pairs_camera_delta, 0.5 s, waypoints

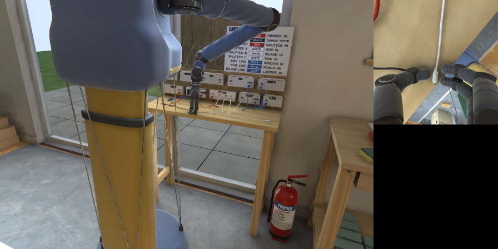R 35 -78 1618, -12 93 35, 8 36 -93, 20, tips 0 -22 159, 15 20 160, -15 20 160. Camera 1377, 1 -93 -37

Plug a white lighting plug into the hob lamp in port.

position x=+0 y=+1 z=+0 rotation rx=+0.0 ry=+0.0 rz=+0.1 grip=-10 thumb thumb_x=+0 thumb_y=+5 thumb_z=+0 index index_x=+0 index_y=-5 index_z=+1 middle middle_x=+0 middle_y=-5 middle_z=+0
